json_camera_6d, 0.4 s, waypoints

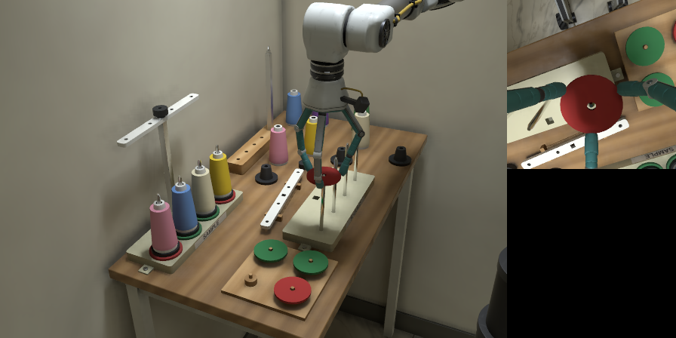R 139 9 1089, 4 87 50, -98 14 -17, 61, tips 0 -37 199, 32 18 199, -32 19 200. Base. Camera 714, -4 -87 -50
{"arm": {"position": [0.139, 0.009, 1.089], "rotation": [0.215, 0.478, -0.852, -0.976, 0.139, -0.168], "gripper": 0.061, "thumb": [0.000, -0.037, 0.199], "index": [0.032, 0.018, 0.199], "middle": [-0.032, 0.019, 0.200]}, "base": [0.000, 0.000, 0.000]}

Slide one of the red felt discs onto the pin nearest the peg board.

{"arm": {"position": [0.140, 0.071, 1.129], "rotation": [0.223, 0.476, -0.851, -0.974, 0.146, -0.174], "gripper": 0.047, "thumb": [0.000, -0.029, 0.198], "index": [0.022, 0.013, 0.198], "middle": [-0.021, 0.014, 0.198]}, "base": [0.000, 0.000, 0.000]}
